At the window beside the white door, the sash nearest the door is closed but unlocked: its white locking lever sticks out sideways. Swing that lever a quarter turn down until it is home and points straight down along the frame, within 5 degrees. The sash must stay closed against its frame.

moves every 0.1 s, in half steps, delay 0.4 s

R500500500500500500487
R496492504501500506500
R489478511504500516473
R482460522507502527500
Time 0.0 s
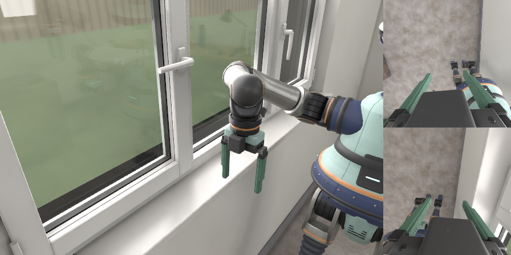C527 R528606385500600500425500566080e534559455 L631571328500600500425501566080e696534346

R475444529510502537478
R468430538511502543500
R462420542513504547482e536444516
R459414547513504549500e544438519
R459408547514502551482e541450522
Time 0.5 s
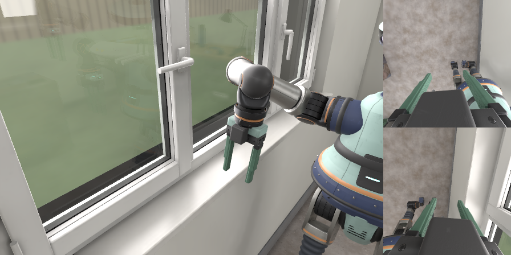C527 R525599389485599504426486566049e536556456 L630571328500600500425501566080e696534346

R455406549514502551500e533464523
R453404549514504551482e527470523
R451406550513504549500e523474526
R449406550513502549500e521480530
R445408548514502551500e518486532
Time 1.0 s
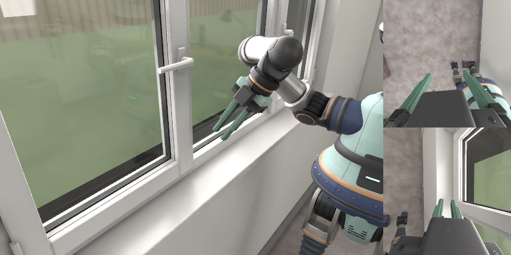C527 R514576401443581515443448564014e545543461 L631571328500600500425500566080e696534346

R441412549514504551500e512492533
R438422545513504549500e497504532
R440436539511502545500e481520528
R443452532510502539500e473528525
R450466526510502533500e472530519
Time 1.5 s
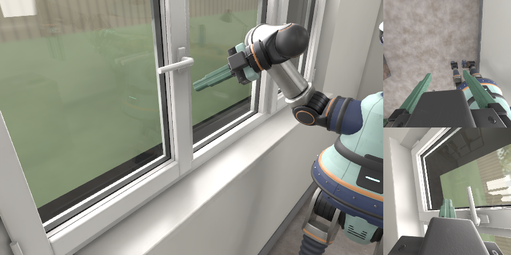C527 R500550415413543526477421557000e551536469 L631571328500600500425500566080e696534346

R462478516507502525500e477526513
R473488509504500518500e481522508
R486494504503500510500
hold
R500500500
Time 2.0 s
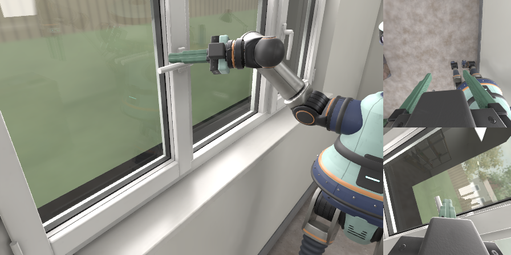C527 R485536424405507530510413549000e547541476 L630571328500600500425501566080e696534346

hold
hold
R494506503
R490512503e488514503
R484522504498500498500e480524504
R481530508498502496500e482524504
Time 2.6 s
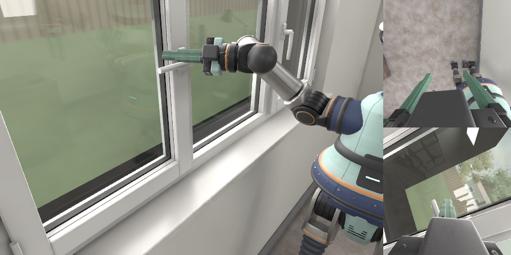C527 R482535425405500531515413547000e544544478 L631571328500600500425501566080e696534346

R483536510495504492500
R487548511495508487500
R490566515494510479500
R492576521491512475500
R501578528491514473500
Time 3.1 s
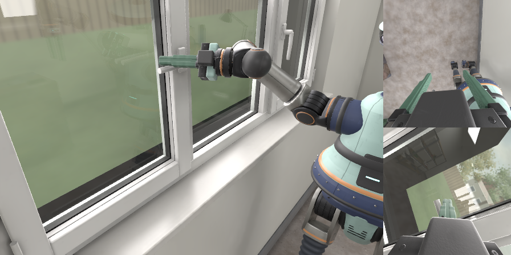C527 R479539426405501531515414548000e541548478 L630571328500600500425501566080e696534346

R510580535491516471500
R519574542491516469500e501502512
R527568547489516469500e514486521
R531558549489516471500e519480524
R533548549491516473500e519482524
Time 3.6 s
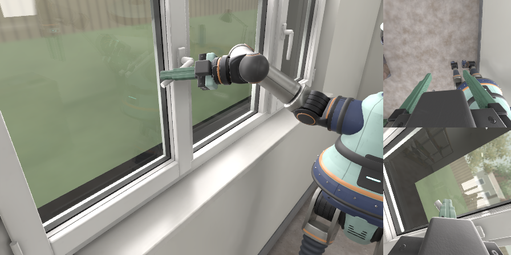C527 R480550427408517536506416554000e539551477 L631571328500600500425500566080e696534346

R533538547491514475500e519484522
R533530545491514477500e517488522
R533524543494512481500e515490523
R530518539498508486500e513492525
R526512537499506492500e513496523
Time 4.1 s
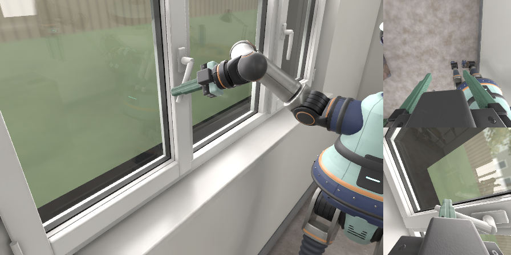C527 R486564436419541543494422563000e542548481 L630571328500600500425500566080e696534346

R524508534e510498521
R521508530e508498519
R521506530e506500515
R522506532e503502512
hold
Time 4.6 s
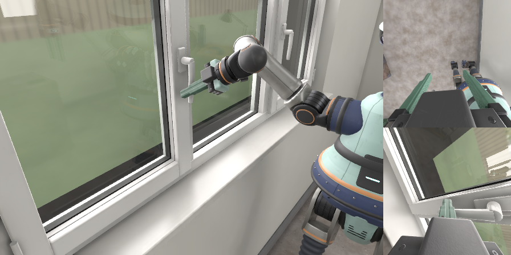C527 R492567442427552544488426567000e546545487 L630571328501600500425500566080e696534346

hold
R519506528
R503502512e488506485
R485498492e484504466
R475496471
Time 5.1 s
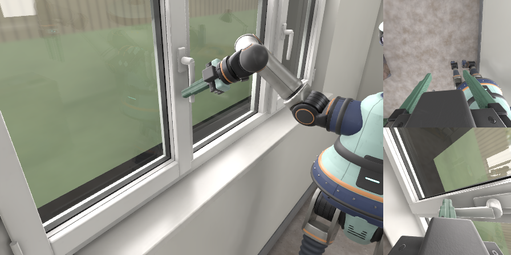C527 R493567443426552543488427567000e548544488 L630571327501600500425500566080e696534346

R475500452
R483502431
R489502415500500500540
R496504406500500500540
R502504405500500500540
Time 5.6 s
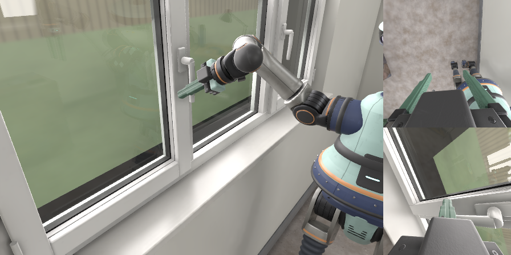C527 R489567439429553546489427567000e545544482 L630570329500600500425501566080e696534346

R511502420500498502540e516496424
R521502435500498502540e518496440
R523500455498500500540e514498458
R519502470498500500540
R510502485500498500534
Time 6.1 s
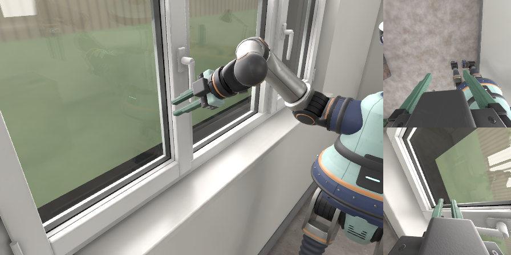C527 R488568415429553547488426567024e545542459 L630571328500600500425501566080e696534346

hold
R500498502500500500500
hold
R500500500
hold
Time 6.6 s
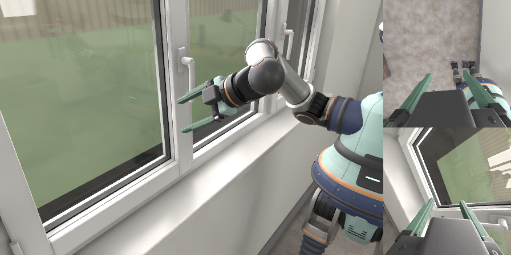C527 R492568405429553546488426567069e549542448 L631571328500600500425501566080e696534346

hold
hold
hold
hold
hold
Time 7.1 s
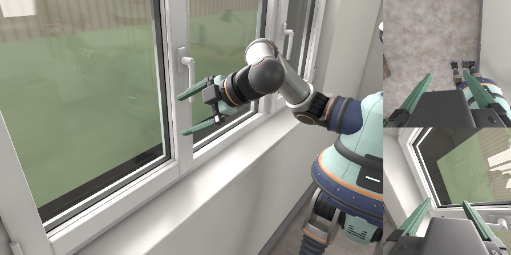C527 R492568406429553546489427567080e549542448 L631571328500600500425501566080e696534346

hold
hold
hold
hold
hold
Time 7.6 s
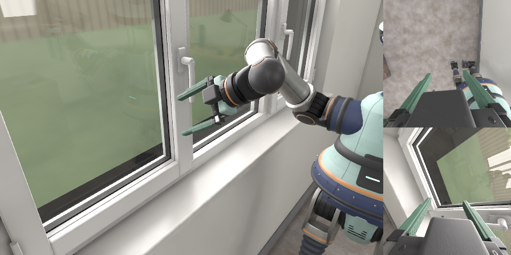C527 R492568406429553546489426567080e549542448 L630571328500600500425501566080e696534346

done
